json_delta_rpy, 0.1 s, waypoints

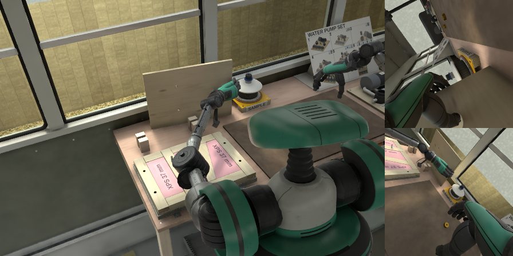R 472 -403 231, 1 1 -100, 88 47 1, 77, tips 15 1 124, 21 93 125, 4 93 125, -12 94 122, -27 92 108. L 791 -120 140, 96 -16 -24, 16 99 -1, 63, tips 15 -8 124, 20 -86 126, 4 -85 126, -12 -85 121, -28 -90 109. Base. Camera -434 434 950, 76 -24 -60, -34 -94 -6

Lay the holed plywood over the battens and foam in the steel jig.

{"right": {"position": {"x": -0.2, "y": 0.5, "z": 0.0}, "grip": 0.80, "thumb": {"thumb_x": 0.0, "thumb_y": 0.4, "thumb_z": 0.0}, "index": {"index_x": 0.0, "index_y": 0.2, "index_z": 0.0}, "middle": {"middle_x": 0.0, "middle_y": 0.2, "middle_z": 0.0}, "ring": {"ring_x": 0.1, "ring_y": 0.4, "ring_z": -0.1}, "little": {"little_x": -0.4, "little_y": 2.1, "little_z": -0.9}}, "left": {"position": {"x": -0.3, "y": -0.7, "z": 0.1}, "grip": 0.63, "thumb": {"thumb_x": -0.9, "thumb_y": 0.9, "thumb_z": 0.0}, "index": {"index_x": 1.0, "index_y": 4.0, "index_z": 0.0}, "middle": {"middle_x": -1.0, "middle_y": 0.0, "middle_z": 0.0}, "ring": {"ring_x": 0.0, "ring_y": 5.0, "ring_z": 0.0}, "little": {"little_x": 0.0, "little_y": 7.0, "little_z": 1.0}}, "base": {"forward": 0.1, "left": 0.2, "turn_left": 0.0}}
